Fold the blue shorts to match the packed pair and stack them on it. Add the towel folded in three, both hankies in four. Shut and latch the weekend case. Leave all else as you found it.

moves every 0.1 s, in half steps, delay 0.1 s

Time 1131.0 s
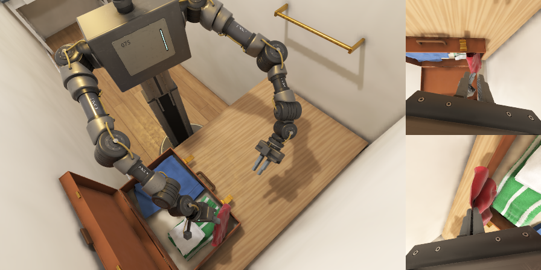C559 R477742285553583485417555507002e398652331 L522732332443552437562477425019e545667433

R453516518
R457518516500500503500
R457520516499500504500
R459520515500500506500
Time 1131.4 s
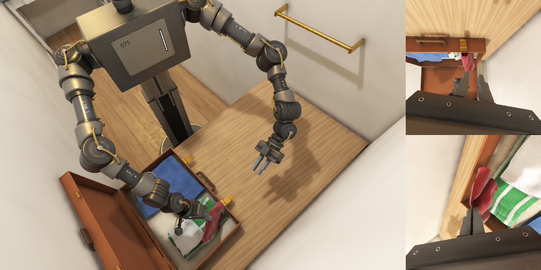C559 R468745288553583485416554508002e387651326 L521732332443552437562477425019e545667433

R459522515500500506500
R461526512499500507500
R460530510499500507500
R463530510501500508500
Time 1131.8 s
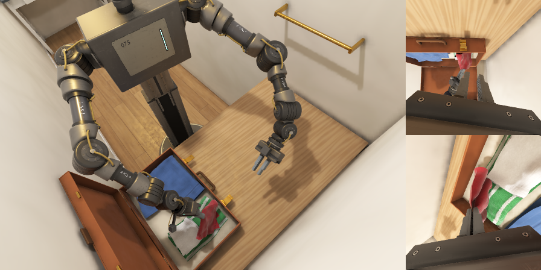C559 R460750291549586485414551508002e382651325 L521732332443552437562477425019e545667433

R464532511499500510500
R465534510499500510500
R464536509499500510500
R465536507501502511500e493526505
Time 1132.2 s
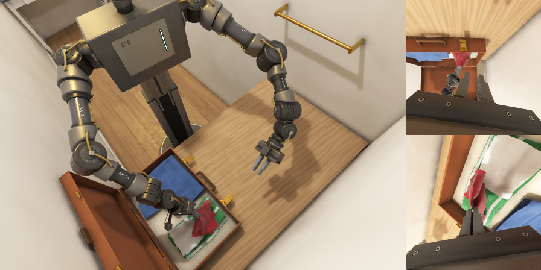C559 R453756293544588484411546507002e379653325 L521732332443552437562477425019e545667433

R468538507500502513500e496530507
R472536505500502513500e504528508
R478532507500500513500
R483524504
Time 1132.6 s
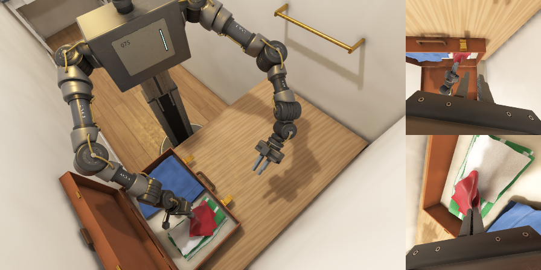C559 R446764294537592484408538508002e378658326 L521732332443552437562477425019e545667433

R489518504500500506500
R494508500
hold
hold
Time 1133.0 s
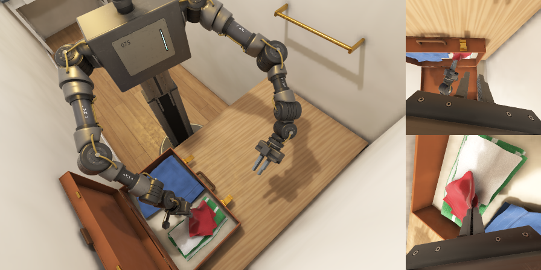C559 R444768295533593484406534509002e380660327 L521732332443552437562477425019e545667433

hold
R497502503499500502500
R495506503
R490510505499498504500
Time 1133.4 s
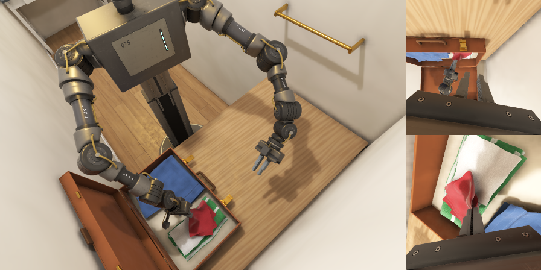C559 R444768295532593484406534509002e380660327 L521732332443552437562477425019e545667433

R489514507500498506500
R487516510500496506500
R484520510499496507500
R484520510499494507500e498516506
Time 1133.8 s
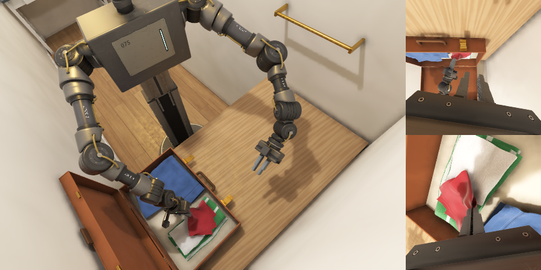C559 R441771297530594485405531507002e380661327 L521732332443552437562477425019e545667433

R485520511498494506500e495520506
R485518508498494506500
R488518508498496506500
R492512506498496506500
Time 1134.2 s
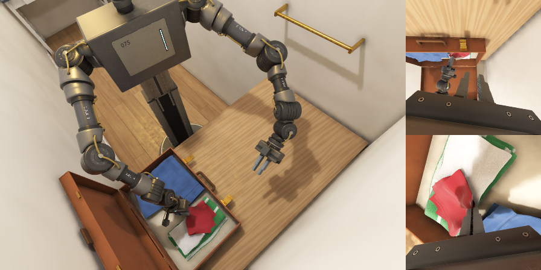C559 R438775299526595484404527503002e380665329 L521732332443552437562477425019e545667433

R493510505
R496504502499498502500
hold
hold
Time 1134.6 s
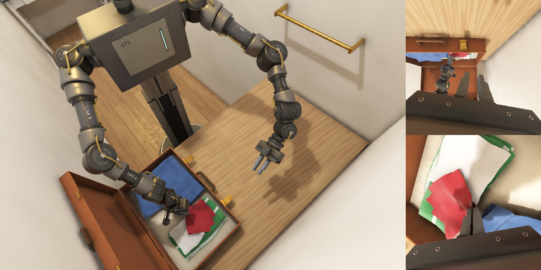C559 R437777299524596484403525501002e380666329 L521732332443552437562477425019e545667433

R500500500500500500510
hold
hold
hold
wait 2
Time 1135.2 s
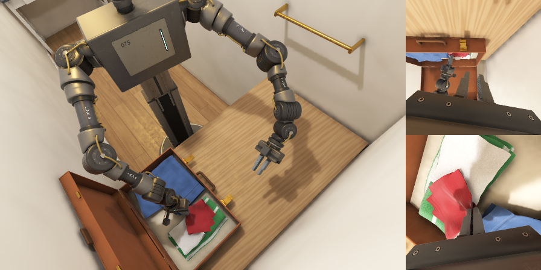C559 R437777299524596484403525501002e380666329 L521732332443552437562477425019e545667433

hold
hold
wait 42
R500500500500500500510
hold
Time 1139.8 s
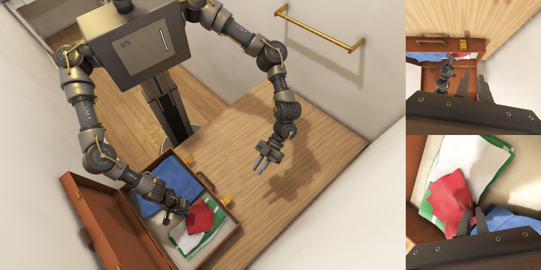C559 R437777299524596484403525501012e380666329 L521732332443552437562477425019e545667433

hold
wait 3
R500498500
R499494502
R497490500
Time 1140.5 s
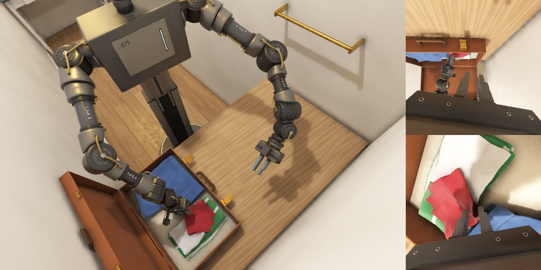C559 R437777299524596484403525501022e380666329 L521732332443552437562477425019e545667433

R497484503500498500500
R498476506499496502500
R498464506499494502500
R498456506499492502497
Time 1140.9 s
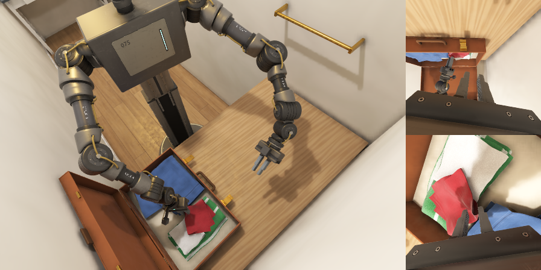C559 R437773300524596484403524499022e379663328 L521732332443552437562477425019e545667433

R503452503496486502497
R507454501492478501496
R512458495489472501500
R516462490489470501500
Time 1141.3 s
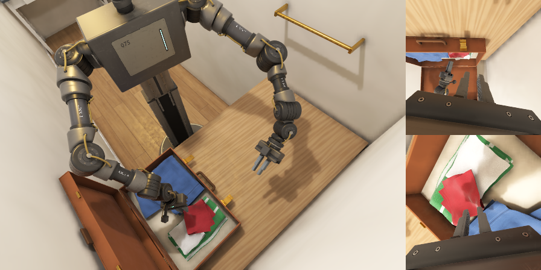C559 R438764300525595483404523487018e376656325 L521732332443552437562477425019e545667433

R524466487490468502500e505482497
R527468484490470502496e501492498
R529468478489470501500
R529470478489470501500
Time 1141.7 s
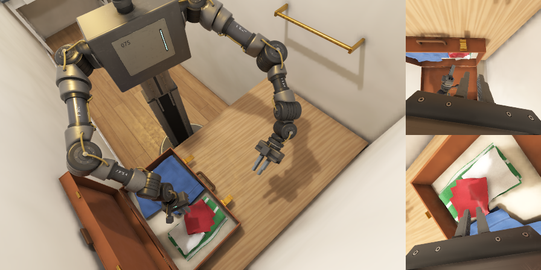C559 R442757297528594481408520465014e377651323 L521732332443552437562477425019e545667433

R532470475489468501500
R531474476489470501495
R531476476489470501500
R529476475489470501500e515494504
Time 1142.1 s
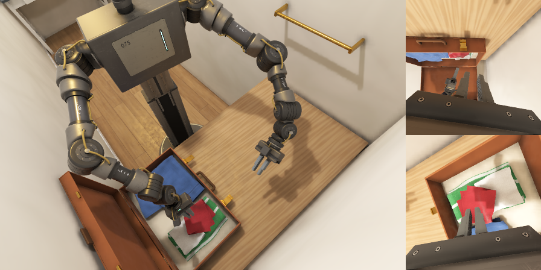C559 R448751293531593480418516445009e380648323 L521732332443552437562477425019e545667433

R530478473486470501500e516496506
R530480471486472501500e523496507
R532480469486472501500
R534480469487472502491
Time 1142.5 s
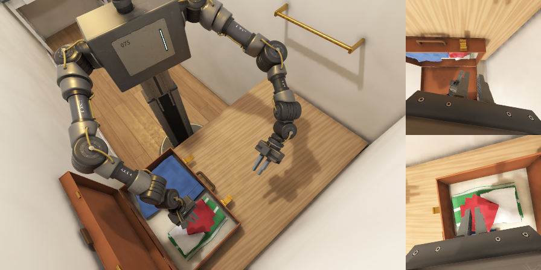C559 R454747287535591479431510429009e384647324 L521732332443552437562477425019e545667433

R533482470487474502500
R532486472487476502500e528512513
R519490477490482502500
R513494485494488500500
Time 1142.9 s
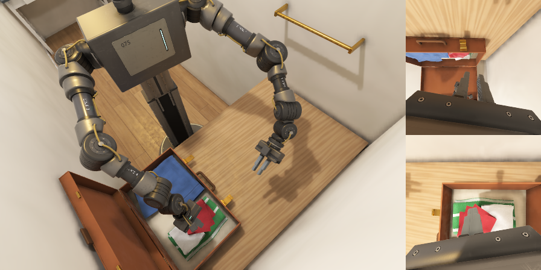C559 R460744281537590478443503418000e391647327 L521732332443552437562477425019e545667433

R505496491
R503500497498498499500
hold
hold
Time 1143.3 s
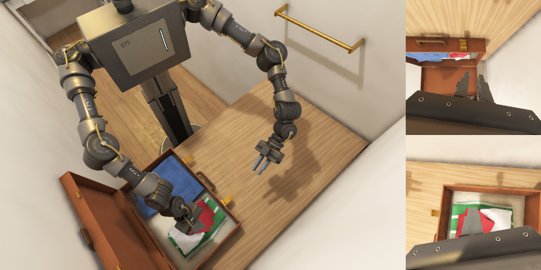C559 R462743279538590477448500415000e393648328 L521732332443552437562477425019e545667433

hold
R500502500 L500504500
R500514500e502512501 L500514500e500514500
R500530500e502530501 L499530502e500530500
R500546500e502544501 L499546502e498544499
R500552500e503550503 L500552500e497548497
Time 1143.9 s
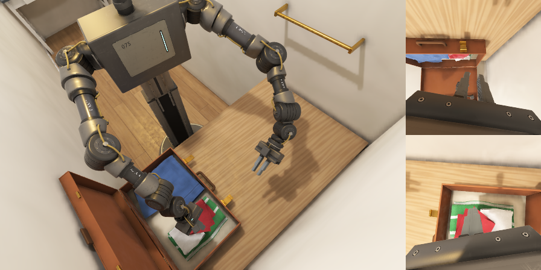C559 R462746279538590477448500415000e393651328 L521735332443552437562477425019e545670432

R500552500e503552503 L498552499e495548496
R500542500e500544500 L498544499e498542499
R499538502e500540500 L500540500e500542500
R499538502e500540500 L500540500e502542501
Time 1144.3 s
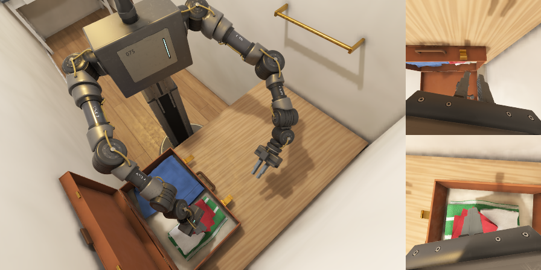C559 R462756279538590477448500415000e393660328 L521745332442552437562477425019e544679432

R500544500e500544500 L502544501e502544501
R500546500e502546501 L500546500e502546501
R500544500e500544500 L500544500e502544501
R500540500e500542500 L500540500e502544501
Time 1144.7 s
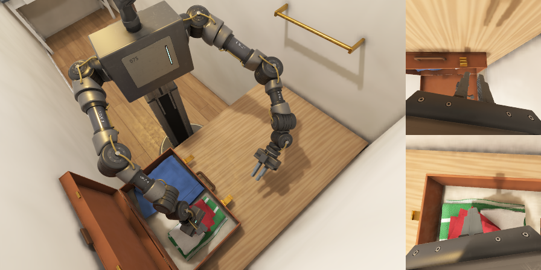C559 R462765279538590477448500415000e393669328 L521754332443552437562477425019e544688432

R500532500e497536497 L499532502e505540504
R499518502e497522497 L499518502e508526506
R500504500
hold
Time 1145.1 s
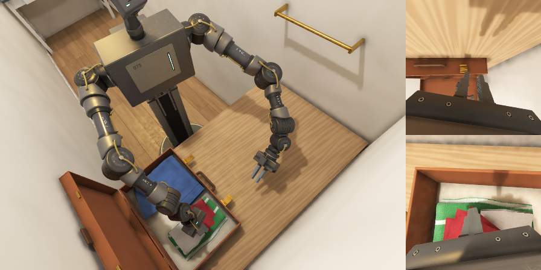C559 R462772279538590477448500415000e393676328 L521761332443552437562477425019e545695433

hold
hold
hold
R506514502
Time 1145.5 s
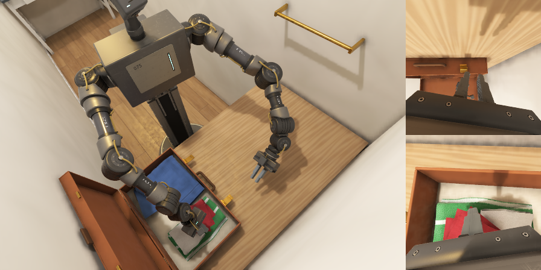C559 R462771279538590477448500415000e393676327 L521760332443552437562477425019e545695433

R512526505
R513534506500500503500 L500500500
R512530505
R509520505
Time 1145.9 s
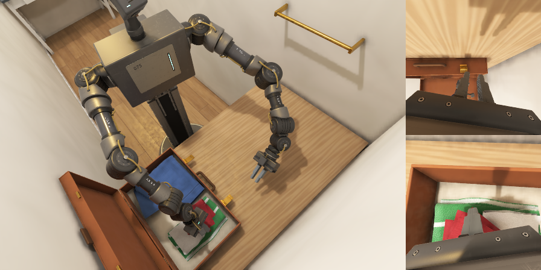C559 R464775280537590477448500415000e396680330 L521760332443552437562477425019e545695433

hold
hold
hold
hold
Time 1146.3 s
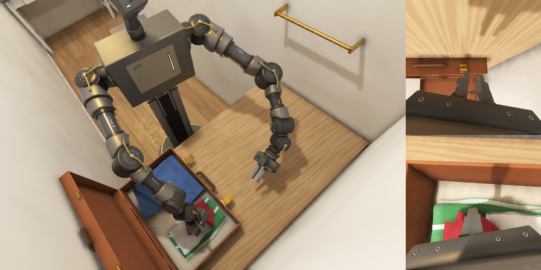C559 R465778280537590477448500415000e398682332 L521760332443552437562477425019e545695433

R500502500
hold
R500506500
R500506500
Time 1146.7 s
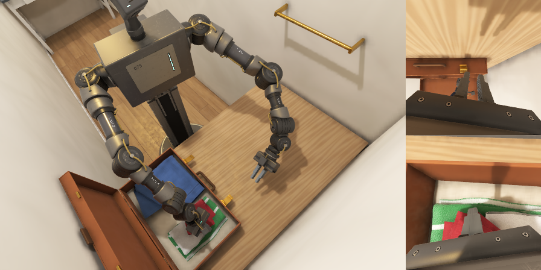C559 R465778280537590477448500415000e399683332 L521760332443552437562477425019e545695433

R499506502
R500504500
R500506500
R500506500
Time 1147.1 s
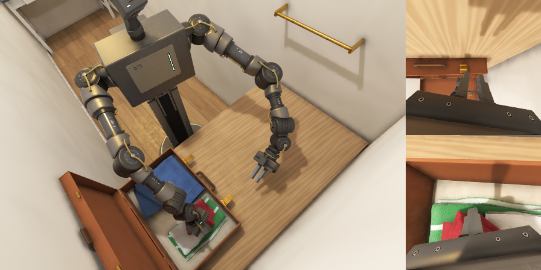C559 R465780280537590477448500415000e399684332 L521760332443552437562477425019e545695433

R500506500
R500506500
R500508500
R500506500
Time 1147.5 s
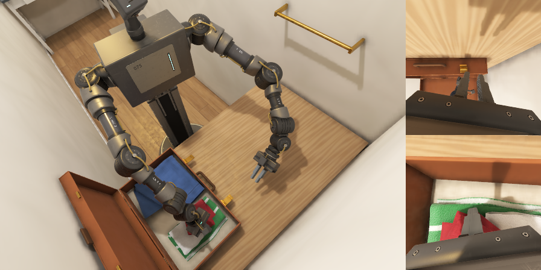C559 R465781280537590477448500415000e400685333 L521760332443552437562477425019e545695433

R500498500
hold
hold
hold
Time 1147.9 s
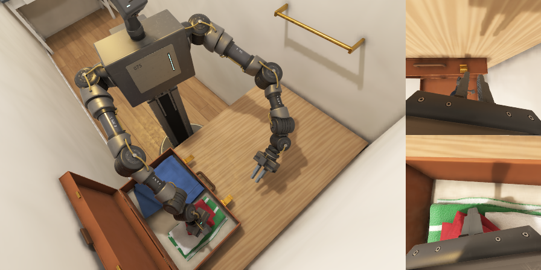C559 R465780280537590477448500415000e400685333 L521760332443552437562477425019e545695433

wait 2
R500500503
R502500504500498500500
R503500505500496500500
R506500508500494500500
R508500512498494499500
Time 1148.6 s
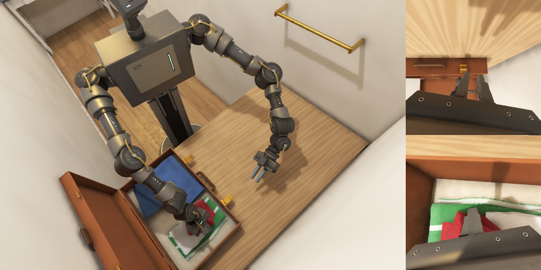C559 R465781281537590478449500414000e400685333 L521760332443552437562477425019e545695433

R508500512500494497500
R508500512501494498500
R508500512500492500500
R508502512500492500500
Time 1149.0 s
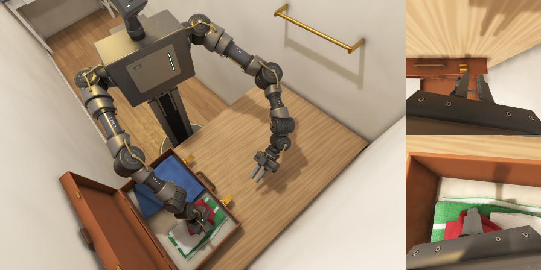C559 R467780283539590479452500412000e399684333 L521760332443552437562477425019e545695433

R507500514500492500500
R507500514500494500500e498506499
R507500511500494500500
R502502507
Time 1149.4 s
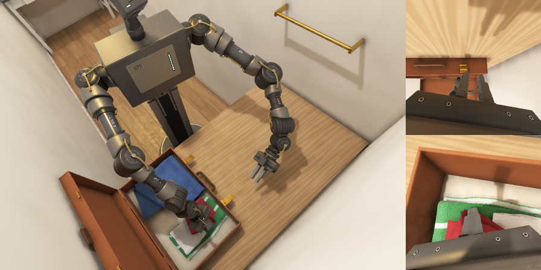C559 R468780286540590481457500410000e399684333 L521760332443552437562477425019e545695433

R503500505500496500500
R502500504
hold
hold
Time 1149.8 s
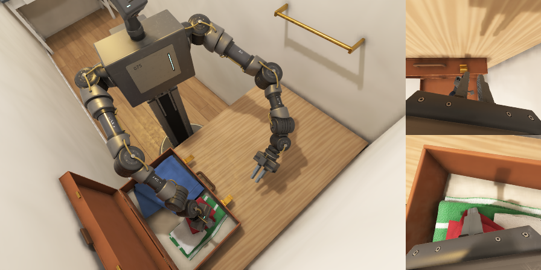C559 R469781287540590482459500409000e399685333 L521760332443552437562477425019e545695433

hold
R502500501
R502500504
R502500507500498500500
R502498510500496500500
R502498510500494500500
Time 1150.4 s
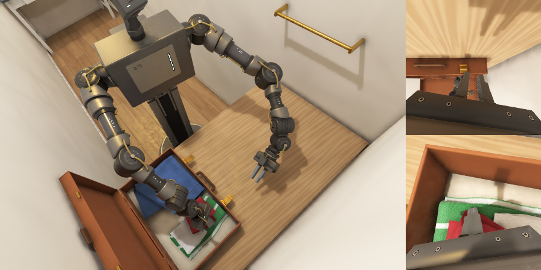C559 R469781287540590482459500409000e399684333 L521760332443552437562477425019e545695433

R502500513500492500500
R502500513500492500500
R504500514500494500500
R504500511500494500500
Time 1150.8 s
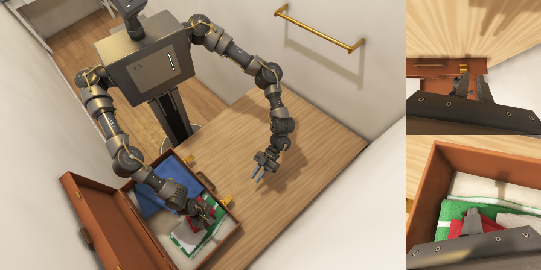C559 R470780290541590484464500407000e398684332 L521760332443552437562477425019e545695433

R502500510500494500500
R501500508
R500500506500498500500
hold
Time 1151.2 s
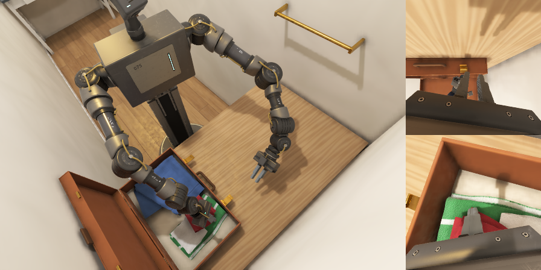C559 R470780291542590485467500406000e398683332 L521760332443552437562477425019e545695433

hold
hold
R502490501
R503476500
R504458498
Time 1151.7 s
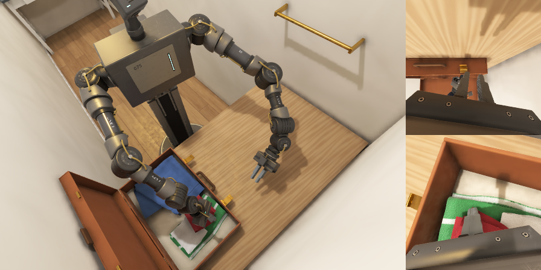C559 R470780292542590485468500405000e398683331 L521760332443552437562477425019e545695433

R503446503502502501510
R499432504502508501508
R492422509503512503511
R486420517503512503500
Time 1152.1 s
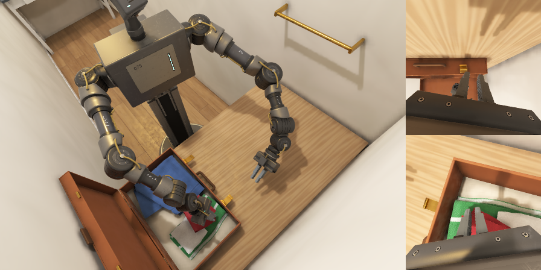C559 R471768292541590484465500406007e395674328 L521760332443552437562477425019e545695433

R483420520502512504506
R481422523502512504500
R482422524502514504505
R482426524502514504500
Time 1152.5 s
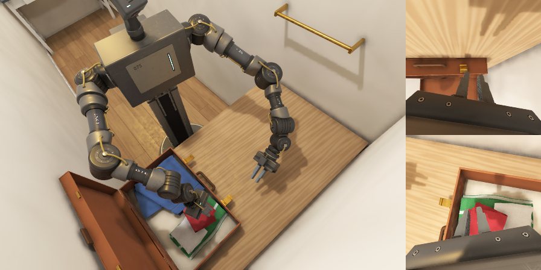C559 R468754296538591482458500409016e389662324 L521760332443552437562477425019e545695433

R481426526503514505504
R480428527502514507500e492438501
R477428530502514507505
R477428533502514507500
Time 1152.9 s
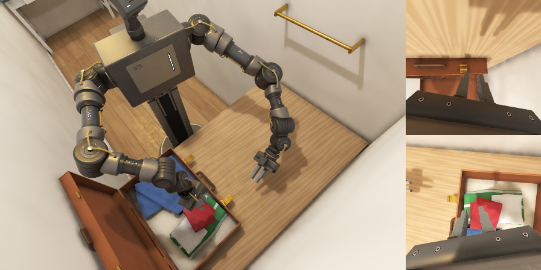C559 R464737302532592479448499415030e385650323 L521760332442552437562477425019e545695433

R476428535503514505505
R473430538503514505500
R472434539503514505503
R475438536502514507500
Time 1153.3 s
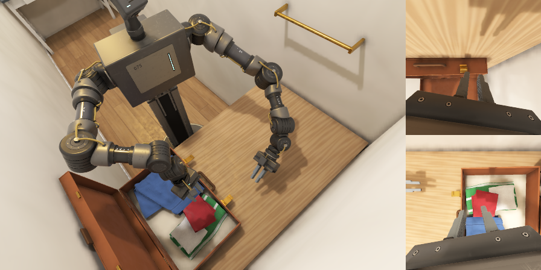C559 R459723309527594478440499420038e383639324 L521760332442552437562477425019e545695433

R477446533502512507500
R482460527502508504500
R489474519503506503500
R492486509
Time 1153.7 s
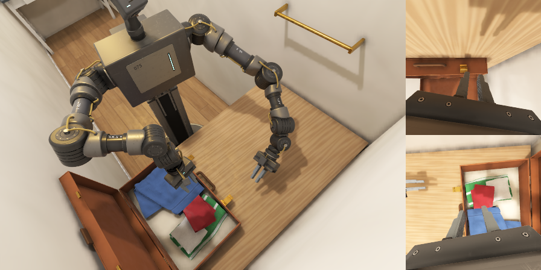C559 R454713315522595477434497425038e381631326 L521760332442552437562477425019e545695433

R497494503502502501503
hold
hold
hold
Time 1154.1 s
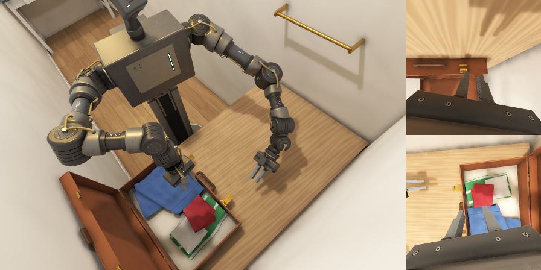C559 R454712316521595478433498426041e381629326 L521760332443552437562477425019e545695433

hold
hold
R504510495500496500500
R509522489498490499500
R514538483500484497500
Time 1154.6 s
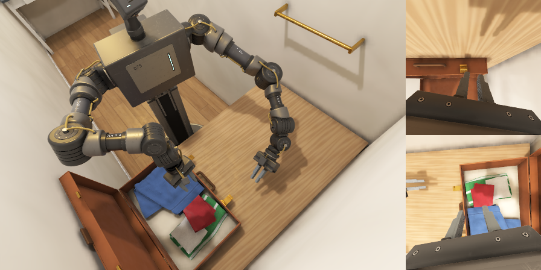C559 R454713315522595478434497425041e381630326 L521760332443552437562477425019e545695433

R519548477500480494497
R523560473500476494500e505540491
R525570471498472496500
R526574472500470494500
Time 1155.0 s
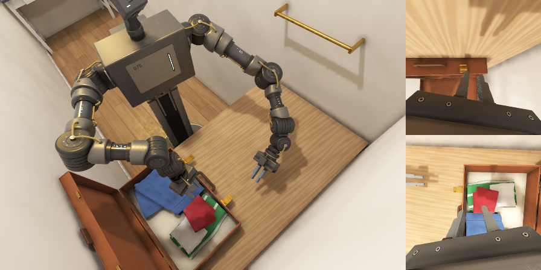C559 R458723310527594481446499416038e382636324 L521760332443552437562477425019e545695433

R528574474498468493500
R525574474498470493500
R524576475498470493500
R522576477500470494500
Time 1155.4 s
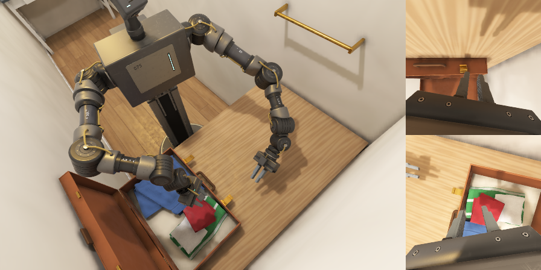C559 R464738305534593487465500406038e384647323 L521760332443552437562477425019e545695433

R521576478500470494500
R521576481500474494500
R519578484498476496497
R520578486500478497500
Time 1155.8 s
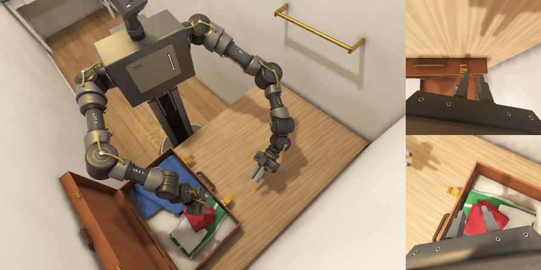C559 R468754301539592494484501401038e388659324 L521760332443552437562477425019e545695433

R520580488498480499500
R518572491498482499500
R515564495498484499500
R512548495500488497500
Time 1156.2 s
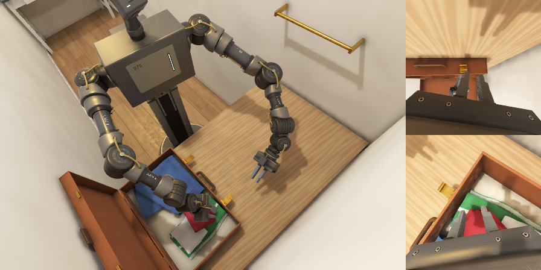C559 R472769298540592499498500400035e396672328 L521760332443552437562477425019e545695433

R508534496500492497500
R503516497498496499500
hold
R500500500
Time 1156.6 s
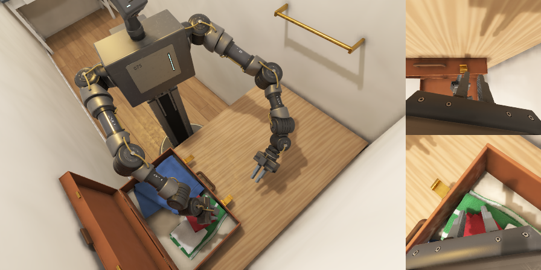C559 R473775298541591501503500400035e401679332 L521760332443552437562477425019e545695433

R500500500500500500500
hold
hold
R500502500
R500506500
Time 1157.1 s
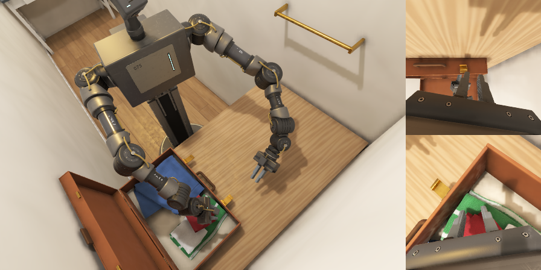C559 R473775298541591501503500400035e401679333 L521760332443552437562477425019e545695433

R502510501
R502512501
R502512501
R500512500
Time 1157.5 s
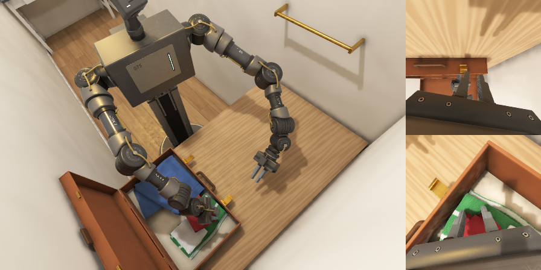C559 R473777298541591501503500400035e402681333 L521760332443552437562477425019e545695433

R500510500
R500508500
R500504500
R500504500
